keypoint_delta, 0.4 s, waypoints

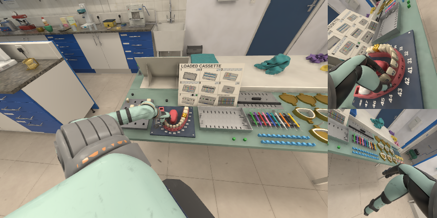R 463 388 -1, 0 100 0, 78 0 62, 81, tips 13 -10 103, 18 89 104, 3 90 105. L -20 599 430, 0 100 0, -81 0 -58, 12, tips 12 -23 105, 12 -58 105, 5 -38 53. Base. Head 52 45. Camera 1429, -4 74 68, 100 5 0

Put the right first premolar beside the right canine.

R500500500500500500500500500 L500500500494499496506499505t500506500i500496500m500501508 B500500500 E500500
